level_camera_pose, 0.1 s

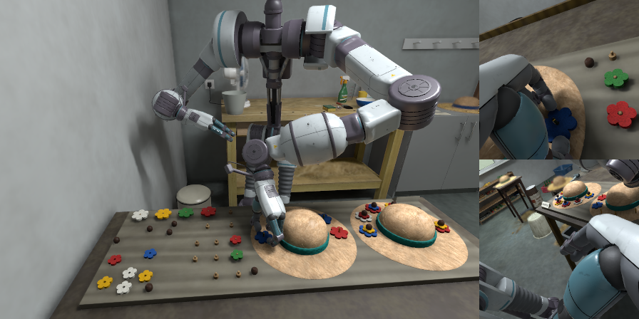R -85 339 1051, 58 62 53, 65 4 -76, 119, tips 21 -14 152, 30 130 154, 6 130 155. L 69 518 580, -10 99 -10, -48 4 87, 25, tips 24 -26 133, 25 -89 135, 9 -54 91. Base. Camera 541, 0 41 91, 100 1 0
R479585513558562553565504424119t500500500i500500500m500500500 L517630395490599490452504587025t500500500i500500500m500500500 B500500500

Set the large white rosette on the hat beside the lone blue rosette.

L517630395490599490452504587028t500501500i500497500m500500502
